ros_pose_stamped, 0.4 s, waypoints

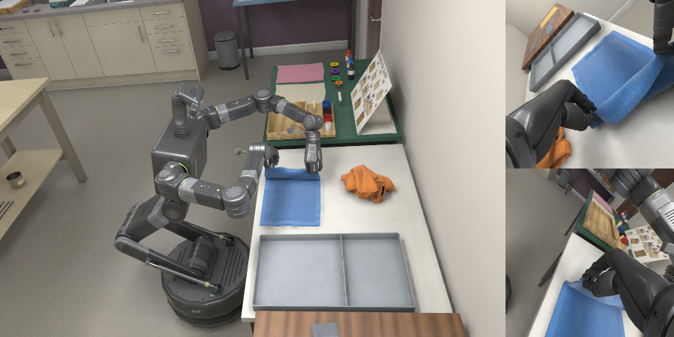R 398 86 106, 2 14 -99, 8 99 14, 0, tips 15 39 125, 22 53 126, 5 52 126, -12 47 121, -28 48 109. L 591 86 73, 0 5 -100, 0 100 5, 0, tips 14 -35 125, 21 -50 125, 4 -48 124, -12 -47 122, -28 -49 109. Base. Camera 750 -1432 1305, -21 76 -61, 98 17 -13
right_pose: {position: {x: 0.3975, y: 0.0859, z: 0.1056}, orientation: {x: 0.042, y: 0.997, z: 0.069, w: 0.007}}
right_gripper: {position: 0.0000}
right_thumb: {thumb_x: 0.0148, thumb_y: 0.0391, thumb_z: 0.1246}
right_index: {index_x: 0.0225, index_y: 0.0525, index_z: 0.1263}
right_middle: {middle_x: 0.0052, middle_y: 0.0518, middle_z: 0.1262}
right_ring: {ring_x: -0.0123, ring_y: 0.0472, ring_z: 0.1212}
right_little: {little_x: -0.0278, little_y: 0.0485, little_z: 0.1092}
left_pose: {position: {x: 0.5906, y: 0.0864, z: 0.0730}, orientation: {x: 0.000, y: -1.000, z: -0.025, w: 0.002}}
left_gripper: {position: 0.0000}
left_thumb: {thumb_x: 0.0141, thumb_y: -0.0349, thumb_z: 0.1248}
left_index: {index_x: 0.0208, index_y: -0.0498, index_z: 0.1254}
left_middle: {middle_x: 0.0039, middle_y: -0.0483, middle_z: 0.1242}
left_ring: {ring_x: -0.0123, ring_y: -0.0469, ring_z: 0.1215}
left_little: {little_x: -0.0280, little_y: -0.0489, little_z: 0.1094}
base: {forward: 0.0000, left: 0.0000, turn_left: 0.000}

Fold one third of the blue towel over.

right_pose: {position: {x: 0.3979, y: 0.0761, z: 0.1044}, orientation: {x: 0.038, y: 0.996, z: 0.082, w: 0.004}}
right_thumb: {thumb_x: 0.0194, thumb_y: 0.0745, thumb_z: 0.1052}
right_index: {index_x: 0.0184, index_y: 0.0290, index_z: 0.1155}
right_middle: {middle_x: 0.0047, middle_y: 0.0399, middle_z: 0.1196}
right_ring: {ring_x: -0.0123, ring_y: 0.0479, ring_z: 0.1211}
right_little: {little_x: -0.0278, little_y: 0.0484, little_z: 0.1092}
left_pose: {position: {x: 0.5910, y: 0.0806, z: 0.0727}, orientation: {x: 0.004, y: -0.999, z: -0.033, w: 0.004}}
left_thumb: {thumb_x: 0.0194, thumb_y: -0.0727, thumb_z: 0.1058}
left_index: {index_x: 0.0183, index_y: -0.0292, index_z: 0.1159}
left_middle: {middle_x: 0.0047, middle_y: -0.0412, middle_z: 0.1201}
left_ring: {ring_x: -0.0123, ring_y: -0.0469, ring_z: 0.1216}
left_little: {little_x: -0.0279, little_y: -0.0488, little_z: 0.1094}
base: {forward: -0.0007, left: 0.0001, turn_left: 0.000}
